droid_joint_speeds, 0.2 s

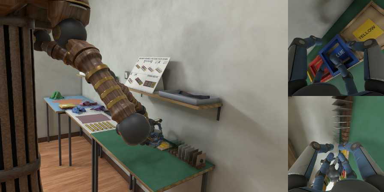R joints 75 48 -136 112 -40 -66 -38, 646 -225 151, 92 -9 -37, -19 73 -65, 28, tips 0 -24 179, 24 0 179, 0 24 178, -24 0 179. L joints -52 66 119 62 -54 -25 45, 841 16 37, 55 0 -84, -8 -100 -5, 102, tips 0 58 179, 70 0 179, 0 -63 181, 13 0 156. Torso joints 461. Base. Camera -209 -1042 627, 65 74 -17, 76 -65 5

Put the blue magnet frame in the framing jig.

[0.00, 0.00, 0.00, 0.00, 0.00, 0.00, 0.00, 0.86, 0.000, 0.000, 0.000, 0.000, 0.000, 0.000, 0.000, 0.000, 0.000, 0.000, 0.000, 0.000, 0.01, 0.02, 0.05, -0.05, -0.26, 0.10, 0.21, 0.55, 0.000, 0.000, 0.000, 0.000, 0.000, 0.000, 0.000, 0.000, 0.000, 0.000, 0.000, 0.000, 0.000, 0.000, 0.000, 0.00]
